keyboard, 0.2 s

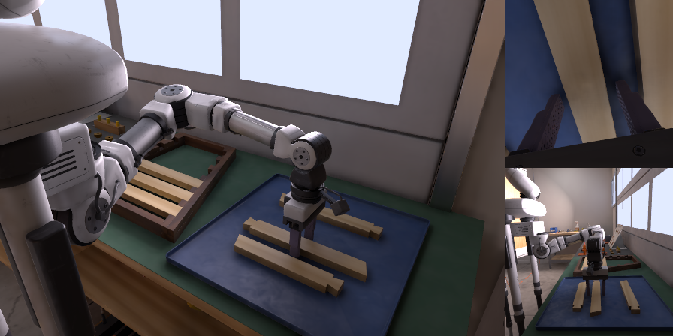R 120 504 645, 0 100 0, -56 0 -83, 58. Base. Camera 525, 1 44 90, 100 -2 0

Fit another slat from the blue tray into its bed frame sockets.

> a1 f1 x31
